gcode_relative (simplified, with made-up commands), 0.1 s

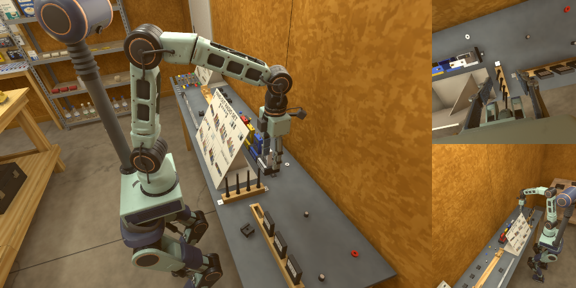R 430 -136 1058, 0 1 -100, -3 -100 -1, 65. Base. Camera 114 -658 1590, 18 77 -61, 95 -30 -9

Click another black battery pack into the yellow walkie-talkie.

G91 G1 X-10.5 Y-24.4 Z-9.4
